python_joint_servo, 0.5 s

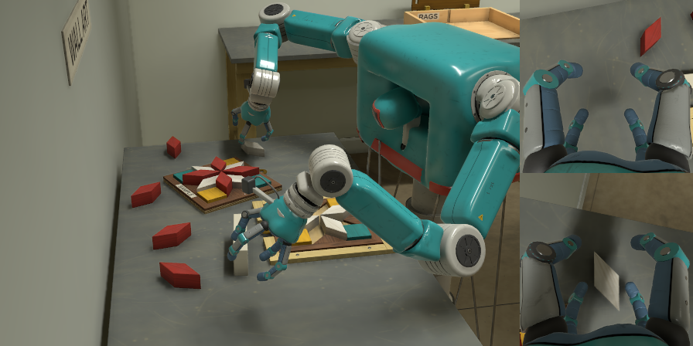R joints 65 82 -80 133 -115 104 113, 326 -440 63, 1 -57 -82, -70 58 -41, 78, tips 0 -46 123, 45 0 123, 0 46 123, -46 0 123. L joints 39 29 3 97 -139 94 -52, 597 311 136, 58 -27 -77, 20 -87 46, 75, tips 0 45 123, 44 0 123, 0 -44 123, -44 0 123. Torso joints 433. Base. Camera 929 1269 759, -31 -85 -42, -93 35 -2
right.servo_j([1.129, 1.429, -1.396, 2.322, -2.011, 1.808, 1.969])
right.gripper.move(0.078)
right.move_thumb(0.000, -0.046, 0.123)
right.move_index(0.045, 0.000, 0.123)
right.move_middle(0.000, 0.046, 0.123)
right.move_ring(-0.046, 0.000, 0.123)
left.servo_j([0.686, 0.510, 0.058, 1.688, -2.428, 1.636, -0.907])
left.gripper.move(0.075)
left.move_thumb(0.000, 0.045, 0.123)
left.move_index(0.044, 0.000, 0.123)
left.move_middle(0.000, -0.044, 0.123)
left.move_ring(-0.044, 0.000, 0.123)
torso.move(0.433)
base.move(0.000, 0.000, 0.000)

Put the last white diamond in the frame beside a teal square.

right.servo_j([1.117, 1.418, -1.402, 2.316, -2.027, 1.802, 1.974])
right.gripper.move(0.076)
right.move_thumb(0.000, -0.045, 0.123)
right.move_index(0.046, 0.000, 0.123)
right.move_middle(0.000, 0.045, 0.123)
right.move_ring(-0.045, 0.000, 0.123)
left.gripper.move(0.076)
base.move(0.000, 0.000, -0.001)
